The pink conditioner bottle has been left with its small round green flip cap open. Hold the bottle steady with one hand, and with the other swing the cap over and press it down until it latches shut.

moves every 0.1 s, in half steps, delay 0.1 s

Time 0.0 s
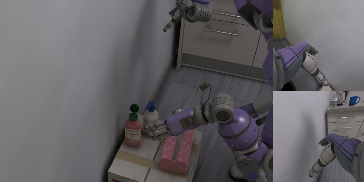C545 R539782643438577518528500596096t515488623i521606624m504606625r487607622e575705667 L525783504455567559577497563096t515512623i521394624m504394625r487393622e615808487

hold
R500506500e499490488 L500506500
R500520500e496482470 L500520500e502516494
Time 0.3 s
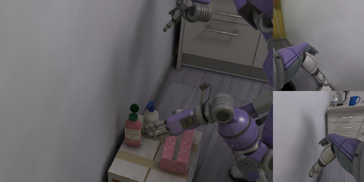C545 R539782643438577518528500596096t515488623i521606624m504606625r487607622e575704666 L525784504455567559577497563096t515512623i521394624m504394625r487393622e615809487

R498538498500500498500e492464432 L498538500e501532490
R494556498500500496500e484484431 L498550500500500498500e501544490
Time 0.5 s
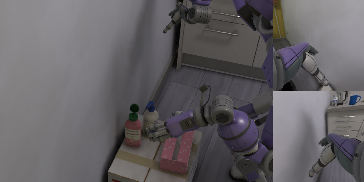C545 R539787643439577518528500596096t515488623i521606624m504606625r487607622e573701660 L525788504455567559577497563096t515512623i521394624m504394625r487393622e616812486

R492572500502500494500e474528457 L500558500e506548494
R494570502500500494500e471554488 L500550500e506546494
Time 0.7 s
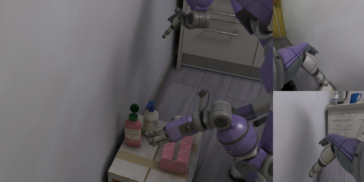C545 R538794643440578518528499596096t515488623i521606624m504606625r487607622e571703654 L525794504455567559577496563096t515512623i521394624m504394625r487393622e616817485

R494562500500500494500e476556497 L500544500e502544494
R494556498500500494500e480554499 L500538500e497542490
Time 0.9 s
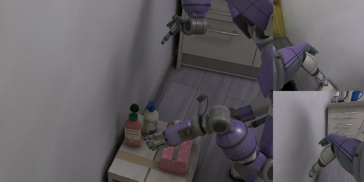C545 R538801643442579518528499596096t515488623i521606624m504606625r487607622e568709654 L525799504455567559577496563096t515512623i521394624m504394625r487393622e617822485

R494556498e482554499 L500536500e495542488
R494550500500500496500e486548501 L500532500500500502500e493538486
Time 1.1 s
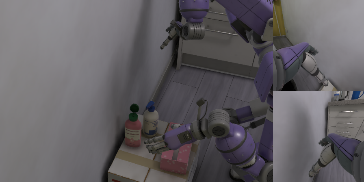C545 R537808643443580518528498596096t515488623i521606624m504606625r487607622e566715654 L525803504455567559577496563096t515512623i521394624m504394625r487393622e616826483

R498538500e494542506 L502522500e487536481
R500518500 Le489516483
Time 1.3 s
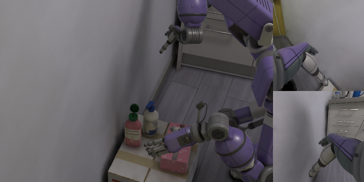C545 R537812643444581518528498596096t515488623i521606624m504606625r487607622e565720654 L525806504454567559577497564096t515512623i521394624m504394625r487393622e615831482

hold
R500498500
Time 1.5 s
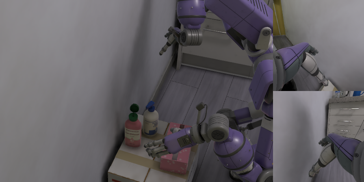C545 R537812643444581518528498596096t515488623i521606624m504606625r487607622e566721655 L525806504454567559577497564096t515512623i521394624m504394625r487393622e614831480

hold
hold
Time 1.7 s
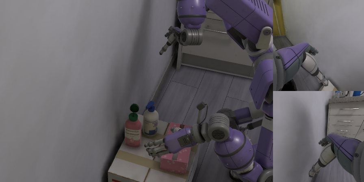C545 R537812643444581518528498596096t515488623i521606624m504606625r487607622e565721655 L525806504455567559577497563096t515512623i521394624m504394625r487393622e615831480

L500500500
Rt518509502i501507497m500503500r500501500
Rt548539497i502520490m500516497r499508497
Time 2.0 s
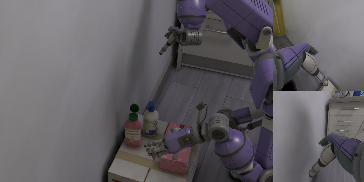C545 R537812643444581518528498596096t515488623i521606624m504606625r487607622e565721655 L525806504455567559577497563096t515512623i521394624m504394625r487393622e615831480

Rt559569479i504529482m500529491r498521491
Rt537588459i505531476m500537482r497526486
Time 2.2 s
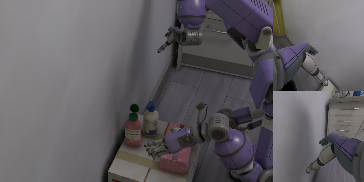C545 R537812643444581518528498596093t549509624i522617619m504616624r487612620e565721655 L525806504455567559577497563096t515512623i521394624m504394625r487393622e615831480

Rt499579455m500530481r496527482
Rt482550469m501515488r497517486
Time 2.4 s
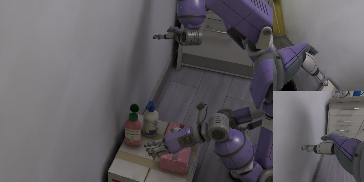C545 R537812643444581518528498596058t579566597i526637605m504642613r485630611e565721655 L525806504455567559577497563096t515512623i521394624m504394625r487393622e615831480

Rt482524485i500503496m501505494r498506495
Rt492505498i497492508m500494505r500498501
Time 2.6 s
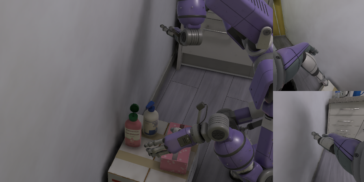C545 R537812643444581518528498596032t564598577i526641601m504651605r483642602e565721655 L525806504455567559577497563096t515512623i521394624m504394625r487393622e615831480

Rt496488508i491462524m499461520r501474516
Rt489472513i491430526m500412507r504428512
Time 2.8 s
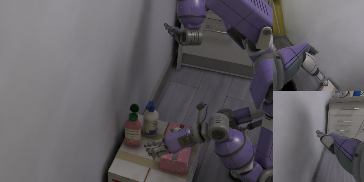C545 R537812643444581518528498596025t559601576i524635606m504647608r483639605e565721655 L525806504455567559577497563096t515512623i521394624m504394625r487393622e615831480

Rt478459509i495422514m502405470r506406476
Rt469457497i499448502m502437450r506431449
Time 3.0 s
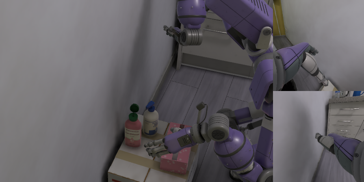C545 R537813643444581518528498596000t552583587i517590628m504584622r485589621e565721655 L525806504455567559577497563096t515512623i521394624m504394625r487393622e615831480

Rt475469495i500477497r503472455
Rt486483495i500494498
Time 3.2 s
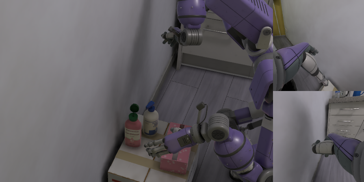C545 R537813643444581518528498596000t532556585i517555627m506545582r489541579e565721655 L525806504455567559577497563096t515512623i521394624m504394625r487393622e615831480

Rt493494497i500497499r500499493
R500502500500502500500t497497497i501495499r500500496 L498502502t500498501i500502501m500503500r500503500
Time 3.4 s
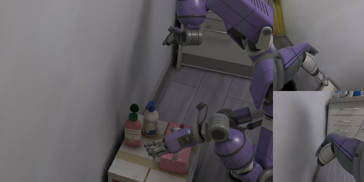C545 R537813643444581518528498596000t524546582i517552626m506544575r490540570e565721655 L525806504455567559577497563096t515512623i521394624m504394625r487393622e615831480

R502504498496510500500r500500497e497516514 L494508508t500492501i500508501m500508500r500509500
R504508496490520501500e498532532 L489518519t500489501i500511501m500512500r500512500
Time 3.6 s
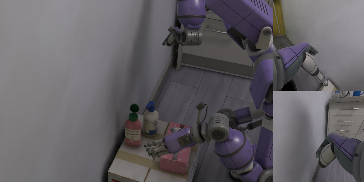C545 R537813643444581519530498596000t522545581i517550625m506544575r490540567e565722656 L525806504455567559577497563096t515511623i521396625m504395625r487395622e615831481

R506516494482534501500e497554546 L484530531500498500500t500493500i500506500m500505500r500505500
R507522490476546501500e497566554 L478540541498496500500t500495500i500504500m500505500r500505500
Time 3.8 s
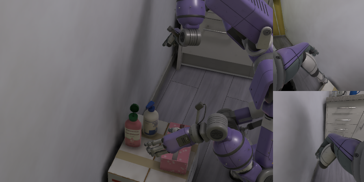C545 R538814643446582520538502592000t521544580i518547624m506544575r490540566e565727660 L524808507454567559577497564084t515503624i521404626m504403625r488403622e615832483

R507524488474550503500e498554538 L477544547498496500500t500495501i500502500m500502500
R505526486474550503500e499530522 L479544547t500487501i500508501m500505500
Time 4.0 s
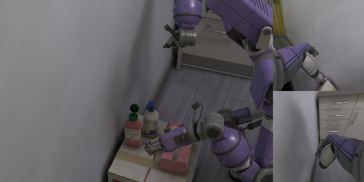C545 R539816641449583522554511583000t521544580i518547624m506544575r490540566e564733665 L521813511454567557576497565081t515501624i521405625m504405625r488405622e614835487

R505526480472550504500e499522512 L479546547500498500500t500498500i500501500m500501500
R503524478474548503500e499520510 L481544547498496500500t500493500i500503500m500502500
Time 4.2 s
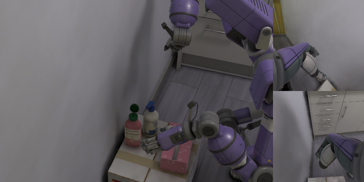C545 R539819640453585523569520570000t521544580i518547624m506544575r490540566e564736666 L519818517453567557576497565070t515494625i521409626m504407625r488406622e615836492

R501526478474548501500 L483544547498496500500t500506499i500497499m500499500
R497526476474548501500 L485544547500496500500
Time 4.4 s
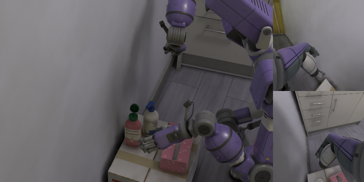C545 R540822637456587523580526554000t521544580i518547624m506544575r490540566e564738667 L517823522452568556575498566070t515493625i521409626m504407625r488406622e615838496

R494526472474548503500 L487544549500496500500i500498500
R494526472474548503500 L487546549
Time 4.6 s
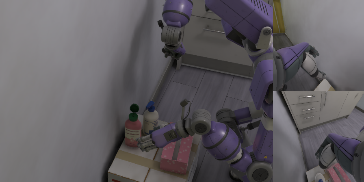C545 R539825634459589523588531535000t521544580i518547624m506544575r490540566e564740668 L515827527452568555574498568075t515497624i521407625m504407625r488406622e616840501

R490526472474548503500 L489546551498498500500e506508532
R488526471472548502500 L491546551498496500500e503504514
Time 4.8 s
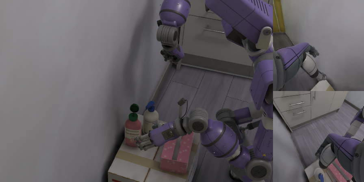C545 R539828631462590521592535516000t521544580i518547624m506544575r490540566e564743670 L514832532451568555573498568077t515499624i521407625m504407625r488406622e617841505

R486526471472548502500 L491546549m500501500e503504516
R484526471474548503500 L493544548500496500500e501502516
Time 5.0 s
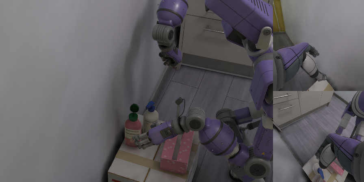C545 R537831628466592519593536495000t521544580i518547624m506544575r490540566e565746671 L513837538450569553572499569077t515499624i521407626m504407625r488406622e617841506

R482526473476548503500 L495544550e494500504
R478524471474546503500e507518512 L497544550498498498500e488498495
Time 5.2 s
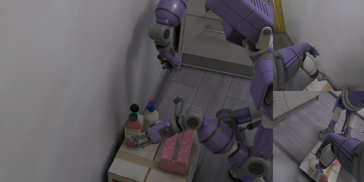C545 R536833625468593517590536475000t521544580i518547624m506544575r490540566e565748673 L512842543450569552571498570076t515499624i521407626m504407625r488406622e617841507

R474526471474548503500 L499548550498496498500e488500503
R475526475474546503500 L499546550e490500509
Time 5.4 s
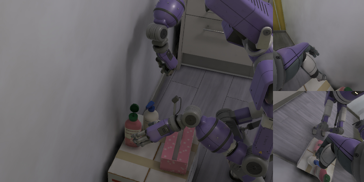C545 R533836621469594513583533456000t521544580i518547624m506544575r490540566e566750674 L511847549450570551571499571076t515499624i521407626m504407625r488406622e615841507

R473526478474546503500 L501544552500498500500e491500513
R471526478474548503500 L503544552500498500500e484498509
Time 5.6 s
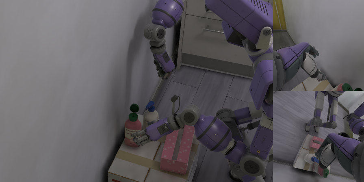C545 R530839619471595510574529439000t521544580i518547624m506544575r490540566e567753675 L511852554449570551570499572076t515499624i521407626m504407625r488406622e614841509

R469526478474548503500 L505546552500496500500e478498503
R465526480474546503500 L505546550498496500500e474496501
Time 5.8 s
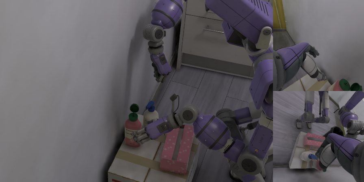C545 R527842616471596506561523424000t521544580i518547624m506544575r490540566e567756677 L512857560448570550569499573076t515499624i521407626m504407625r488406622e612841509

R465526484474546503500 L507544550e479498511
R465526486476546503500 L509544550500498500500e489502527
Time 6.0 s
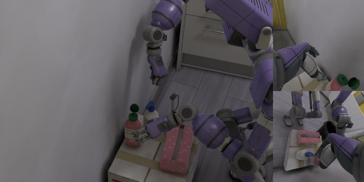C545 R523845614471596502547516413000t521544580i518547624m506544575r490540566e568759678 L512862565448570548568500574076t515499624i521407626m504407625r488406622e609841510

R463528488474546503500 L511544551500496498500e500504540
R463526490474546503500 L513542549e504504544
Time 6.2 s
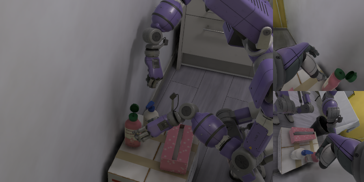C545 R519847612470596499530508405000t521544580i518547624m506544575r490540566e569762678 L513867570447570548567500574076t515499624i521407626m504407625r488406622e609841515

R468526494478540503500 L512538543498498500500e504504540
R472520496482532503500 L510532535
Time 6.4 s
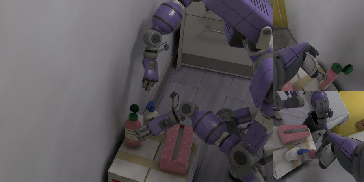C545 R515850611469595495514500401000t521544580i518547624m506544575r490540566e570765679 L515871576447571547566500575076t515499624i521407626m504407625r488406622e610842519

R482514497488524503500 L507522526500498500500
R490510499492514502500 L505512516
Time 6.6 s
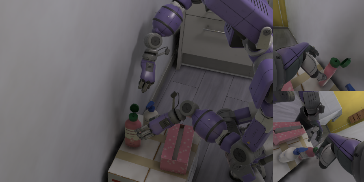C545 R512852611468594493503494400000t521544580i518547624m506544575r490540566e570767679 L516874579446571546566500575076t515499624i521407626m504407625r488406622e610842522

R496506500496506500500
L500502502
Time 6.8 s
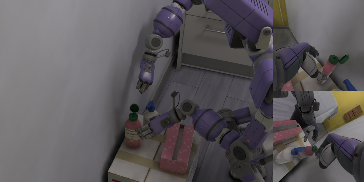C545 R512853611467594492499492400000t521544580i518547624m506544575r490540566e570769680 L516875581446571546565500576076t515499624i521407626m504407625r488406622e610842523

hold
hold
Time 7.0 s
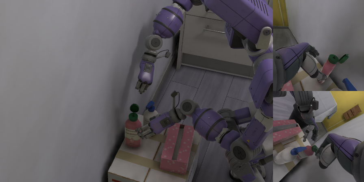C545 R511853611467594493498491400000t521544580i518547624m506544575r490540566e570769680 L516875581446571546565500576076t515499624i521407626m504407625r488406622e610842523

R496502496 L492510504
R490504495 L483524513t500496500i500502500m500503500r500503500
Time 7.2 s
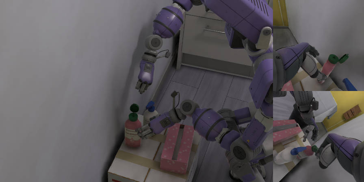C545 R511853611467594493498491400000t521544580i518547624m506544575r490540566e570769679 L516876581446571546565500576076t515499624i521407626m504407625r488406622e610842523

R485510491 L471538522t500494500i500504500m500505500r500505500
R481516487 L464546528t500494500i500504500m500505500r500505500e452486529
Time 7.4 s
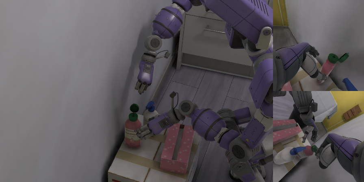C545 R510854610467594493498491400000t521544580i518547624m506544575r490540566e569770678 L514879583446571546565500576073t515497624i521408626m504409625r488408622e607841526

R481522485 L462548530t500494500i500504500m500505500r500505500e435480522
R485526483 L466544528t500494500i500504500m500505500r500505500e435476520
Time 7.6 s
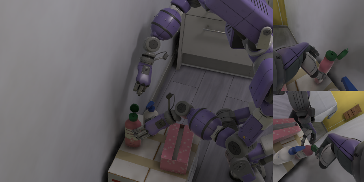C545 R508856608467594492498491400000t521544580i518547624m506544575r490540566e567771676 L509884586446571546565500576066t515493624i521411626m504412625r488411622e600839529

R491526484 L473534522i500504500m500505500r500505500e451478521
R493522486 L483522513t500495500i500504500m500505500r500505500e469484518
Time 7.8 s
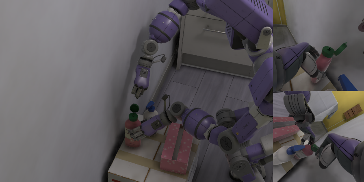C545 R506859607467594492498491400000t521544580i518547624m506544575r490540566e565773674 L506889589446570546565500576060t515490624i521414626m504415625r488414622e595836531

R497518490 L490514509t500496500i500505500m500505500r500505500e479488511
R498510494 L494508504t500496500i500505500m500505500r500505500e486494503
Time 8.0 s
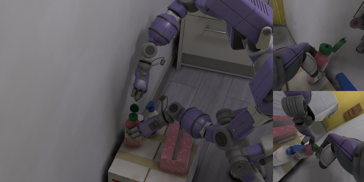C545 R506861605467594492498491400000t521544580i518547624m506544575r490540566e564775673 L504891590446570546565500576055t515487624i521416626m504418625r488417622e592835533

R500504498 L498502502t500496500i500505500m500505500r500505500e492498500
Lt500496500i500505500m500505500r500505500
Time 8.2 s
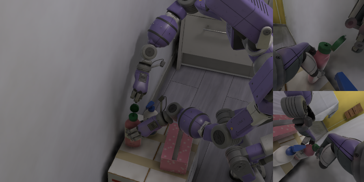C545 R506862605467594492498491400000t521544580i518547624m506544575r490540566e564775673 L504891590446570546565500576050t515485624i521419626m504421625r488421622e591835533

R500500500 Li500501500m500505500r500505500
L500500500t500501500i500499500m500505500r500505500
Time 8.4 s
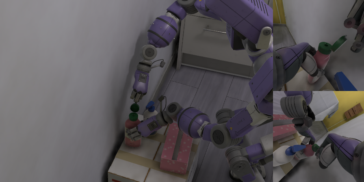C545 R506862605467594492498491400000t521544580i518547624m506544575r490540566e564775673 L504891590446571546565500576046t515484624i521421626m504424625r488424622e591835533

R498500498 Lt500498500i500502500m500501500r500504500
R497498488 Lt500491499i500506499m500502499
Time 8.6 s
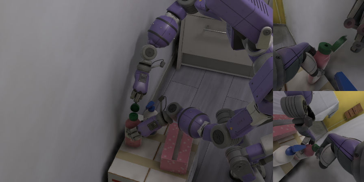C545 R506862605467594493498491400000t521544580i518547624m506544575r490540566e563775673 L504891590446571546565500576047t515485624i521420626m504426626r488427622e591835533

R495496478 Lt501483498i500510499m500503499
R492496468 Lt501482497i500509499m500504499
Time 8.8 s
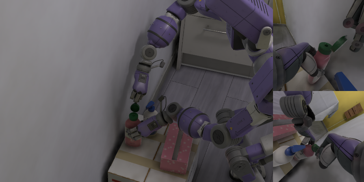C545 R505862603467594492498491400000t521544580i518547624m506544575r490540566e562775671 L504891590446571546565500576044t515483624i521422625m504425625r488428622e591835533

R494496464 Lt501482497i500511499m500506499r500501500
R494498460 Lm500507498r500502500
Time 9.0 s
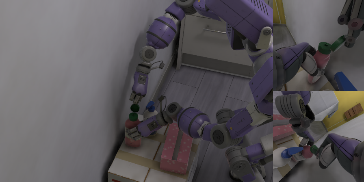C545 R505861600467594492498491400000t521544580i518546624m506544575r490540566e560774669 L504891590446571546565500576043t515481624i521422625m504425626r488428622e591835533

R494502460 Li499512498m500508498
R494510458
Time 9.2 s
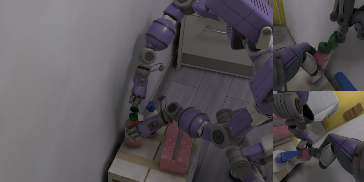C545 R504861595467594492498491400000t521544580i518546624m506544575r490540566e557774666 L504891590446571546565500576042t515481624i521422626m504425626r488430622e591835533

R494518460
R499522476
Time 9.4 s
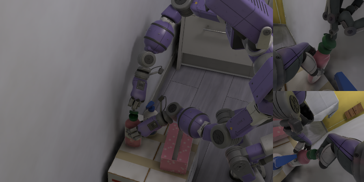C545 R503863591467594492498491400000t521544580i518546624m506544575r490540566e555775662 L504891590446571546565500576042t515481624i521422625m504426626r488430622e591835533

R502524494
R504524502
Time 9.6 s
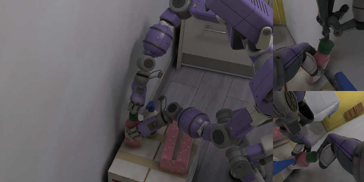C545 R503865589467594492498491400000t521544580i518546624m506544575r490540566e554776661 L504891590446571546565500576042t515481624i521422625m504426626r488430622e591835533

R506530506i499502501
R506530508
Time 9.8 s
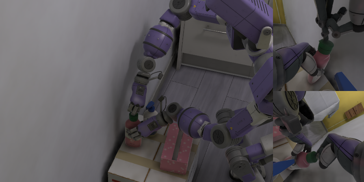C545 R503865588467594492498491400000t521544580i518545624m506544575r490540566e554777661 L504892590446571546565500576042t515482624i520422625m504426626r488430622e591835533

R508534508i499503501
Ri499505502
